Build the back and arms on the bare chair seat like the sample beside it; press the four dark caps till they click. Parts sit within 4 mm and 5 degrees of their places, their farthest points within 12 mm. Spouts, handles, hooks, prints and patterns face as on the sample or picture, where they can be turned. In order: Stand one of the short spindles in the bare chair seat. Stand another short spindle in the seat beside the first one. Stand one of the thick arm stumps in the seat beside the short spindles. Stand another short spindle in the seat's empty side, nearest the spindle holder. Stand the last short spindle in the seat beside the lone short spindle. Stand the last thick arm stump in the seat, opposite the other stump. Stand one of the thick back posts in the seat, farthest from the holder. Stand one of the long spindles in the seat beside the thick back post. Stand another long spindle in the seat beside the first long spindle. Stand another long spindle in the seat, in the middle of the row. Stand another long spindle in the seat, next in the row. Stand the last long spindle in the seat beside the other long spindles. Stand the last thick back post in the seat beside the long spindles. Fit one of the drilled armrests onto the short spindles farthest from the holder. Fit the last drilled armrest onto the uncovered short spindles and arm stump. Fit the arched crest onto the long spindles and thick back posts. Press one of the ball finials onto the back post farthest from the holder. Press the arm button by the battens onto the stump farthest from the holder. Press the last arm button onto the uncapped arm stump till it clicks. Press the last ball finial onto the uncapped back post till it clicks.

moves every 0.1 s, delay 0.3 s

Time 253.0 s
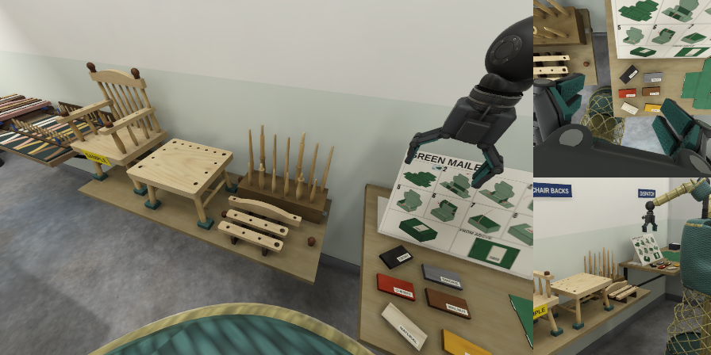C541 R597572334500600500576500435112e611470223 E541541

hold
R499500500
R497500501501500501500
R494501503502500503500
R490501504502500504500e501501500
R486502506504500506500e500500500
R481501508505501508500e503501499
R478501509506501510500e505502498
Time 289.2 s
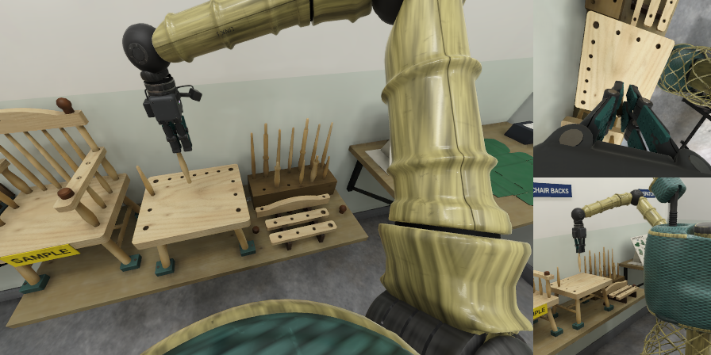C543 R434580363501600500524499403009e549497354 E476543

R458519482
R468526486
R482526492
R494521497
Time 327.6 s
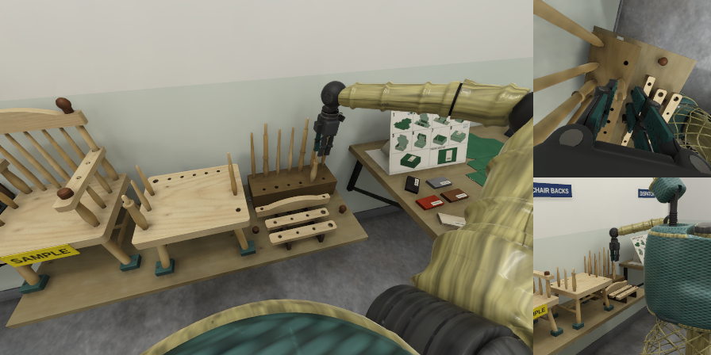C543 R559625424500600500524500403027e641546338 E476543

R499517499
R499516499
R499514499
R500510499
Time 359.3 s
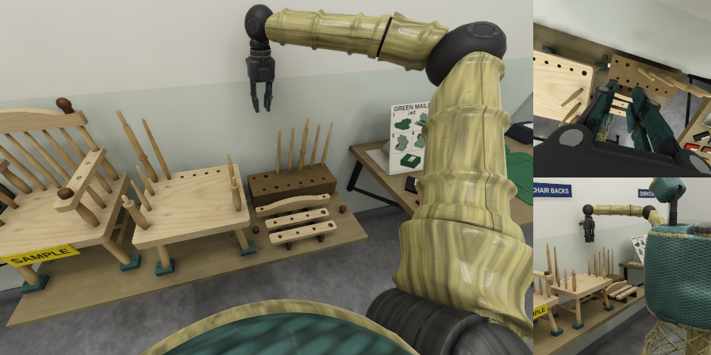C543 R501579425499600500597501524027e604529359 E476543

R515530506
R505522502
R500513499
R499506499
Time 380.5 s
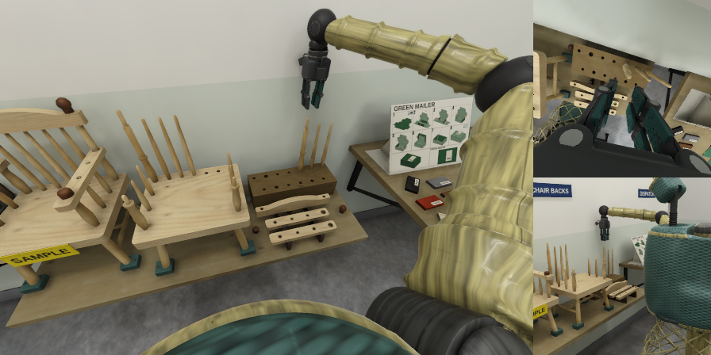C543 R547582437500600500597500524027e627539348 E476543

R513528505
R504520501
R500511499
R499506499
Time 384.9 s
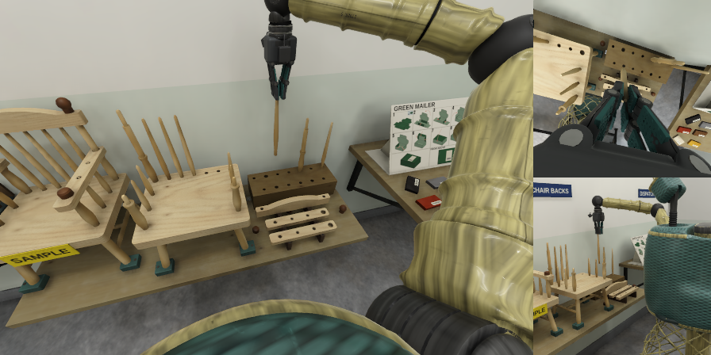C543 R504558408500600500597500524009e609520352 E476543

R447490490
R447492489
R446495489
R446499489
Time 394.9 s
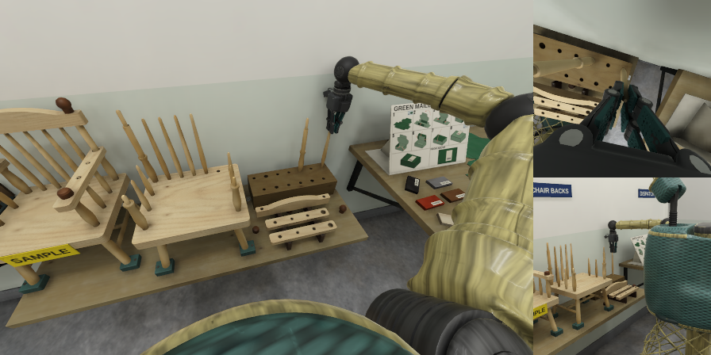C543 R573611446500600500597500523009e637552343 E476543

R485455485e498489499
R477457477
R471462474
R466466473
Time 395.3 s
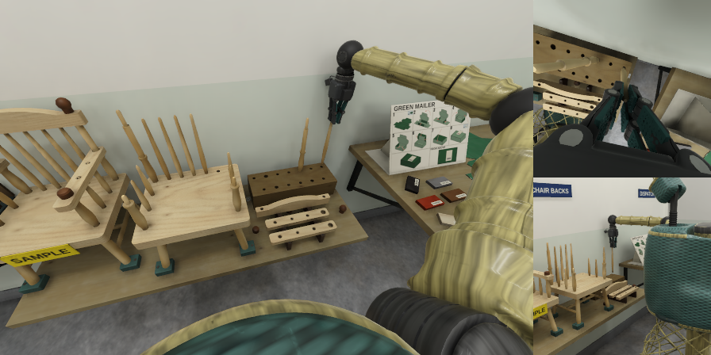C543 R571594443500600501597500523009e637547342 E476543

R461470474
R458473475
R456475476
R454476478
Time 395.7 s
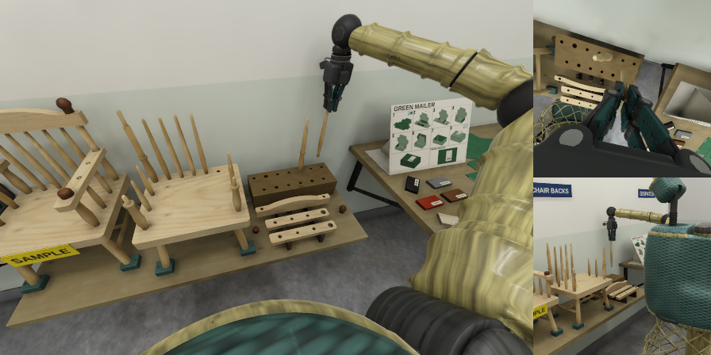C543 R558579432500600501597500523009e635541342 E476543

R453478480
R452480481
R451482482
R450483483e471483512
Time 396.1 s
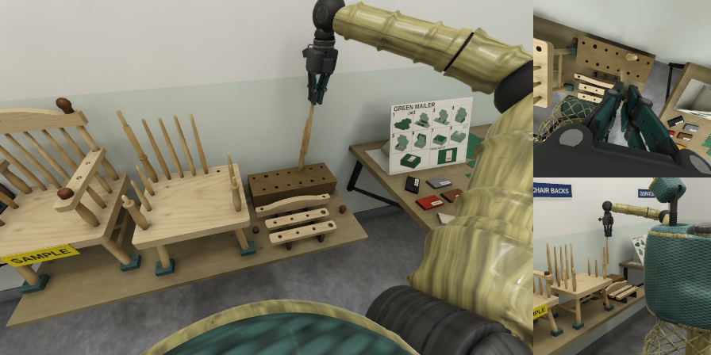C543 R538568422500600500597500523009e627533346 E476543

R450484484e469484513
R449486485
R449487486
R448489486
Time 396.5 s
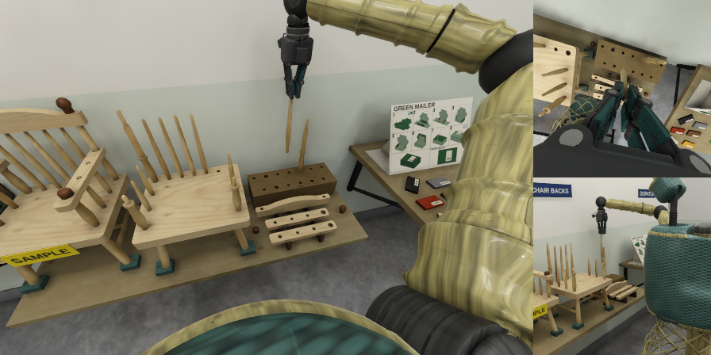C543 R517560414500600500597500523009e614524351 E476543

R448490486
R447492486
R448495486
R448498486
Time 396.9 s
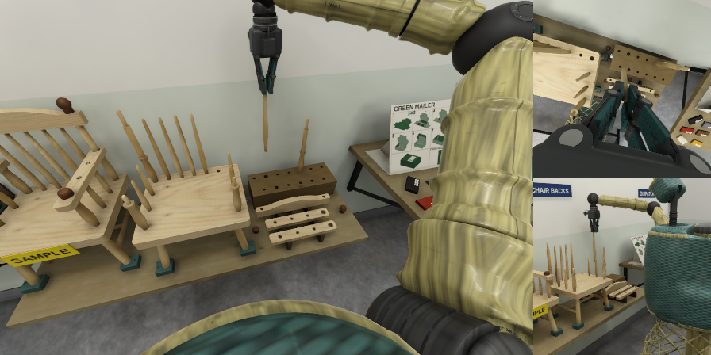C543 R494555408500600500597500524009e598516355 E476543

R448503486
R449509487
R457518488
R466525490
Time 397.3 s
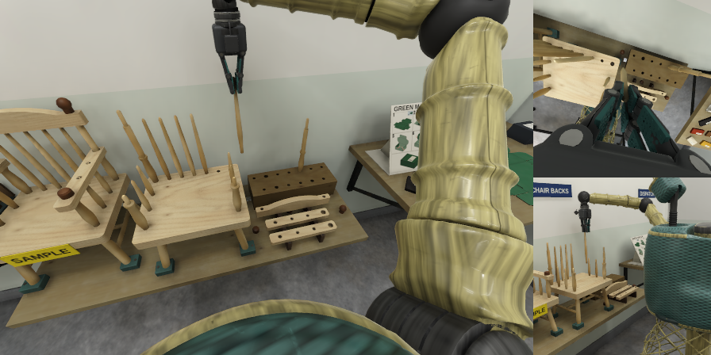C543 R471553402500600500597500524009e580511359 E476543

R481526494
R493522498
R500514499
R501507500
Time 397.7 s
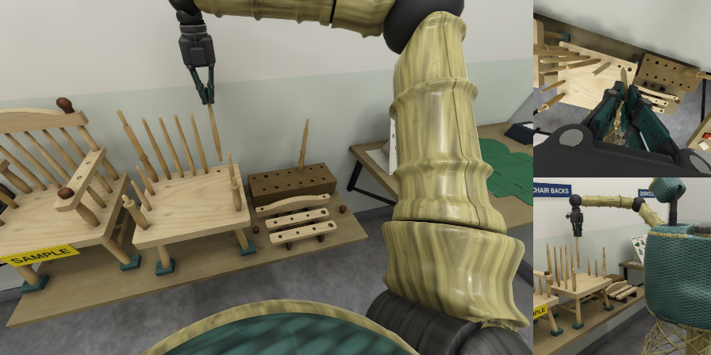C543 R453562397500600500597500524009e568512362 E476543

R500502500
hold
hold
hold
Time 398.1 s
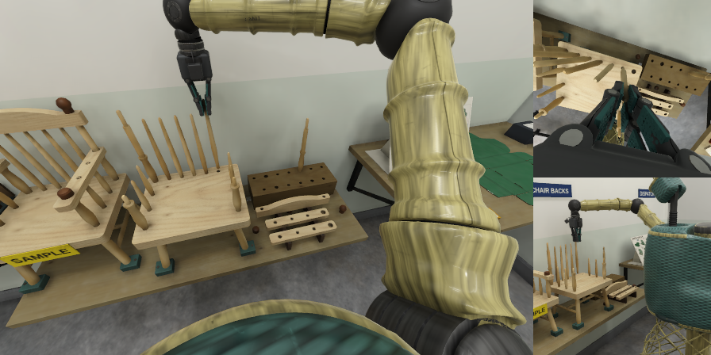C543 R453567397500600500597500524009e568513363 E476543

hold
R499504499
R499508499
R499509500
R499509500
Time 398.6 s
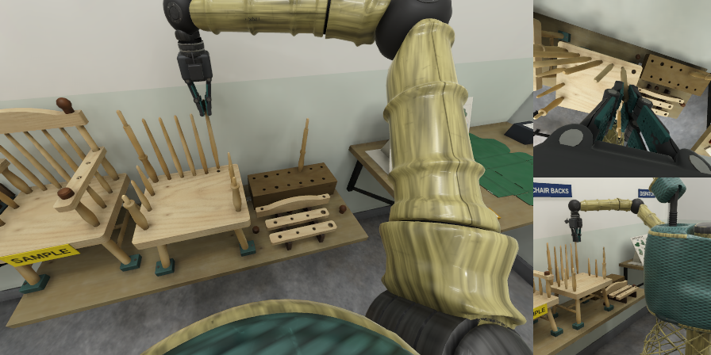C543 R453568397500600500597500524009e568514363 E476543

R499511499
R500513499
R501516499
R500522500
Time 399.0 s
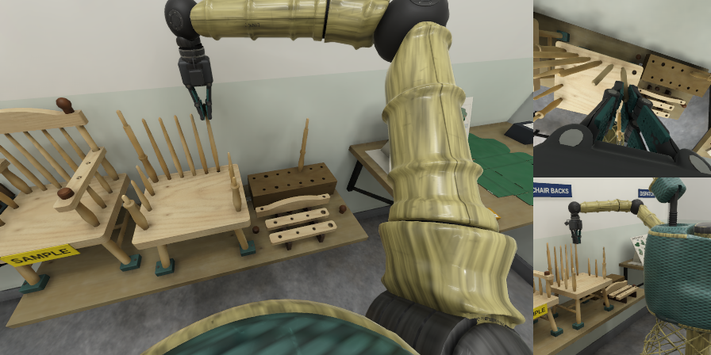C543 R452572397500600500597500524009e568515364 E476543

R500526501
R500526501
R501519500
hold
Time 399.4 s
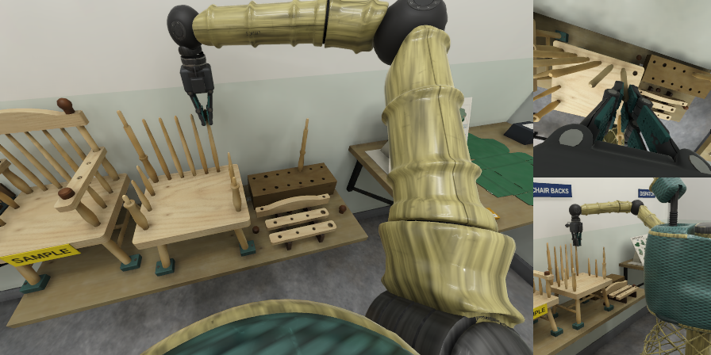C543 R452577397499600501597500523009e569517365 E476543

hold
hold
R500509502
R500503502498500499518
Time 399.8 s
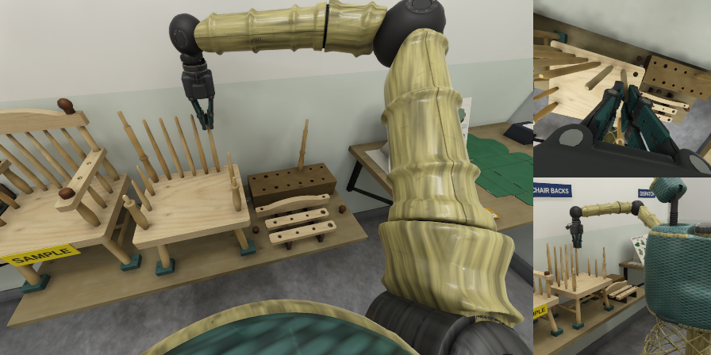C543 R452579397499600502597500524009e569517366 E476543

R500501502498500499500
R500501500
hold
R500497499
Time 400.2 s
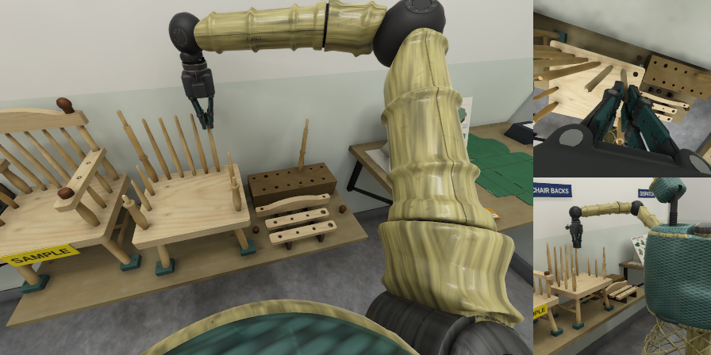C543 R452578397500600501597500524014e569517365 E476543

R500488500
R500476500
R502463501
R507456503
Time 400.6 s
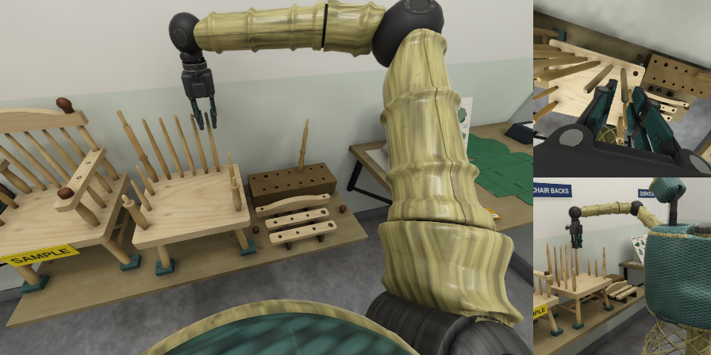C543 R452578397500600500597500524027e569517365 E476543

R520460509
R534469516
R545481520
R549490522
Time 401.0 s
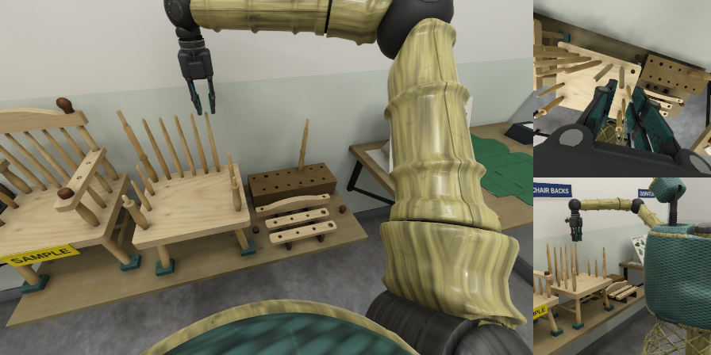C543 R455561398500600500597500524027e571511361 E476543

R550498522
R549503522
R549507522
R549510522
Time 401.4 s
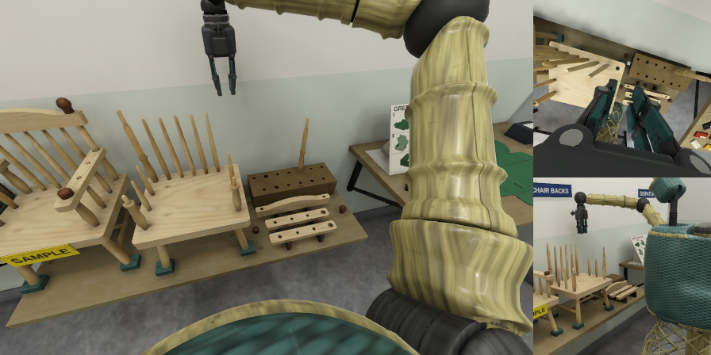C543 R475554407500600500597500524027e586514359 E476543

R549513521
R548514521
R547516521
R547518520
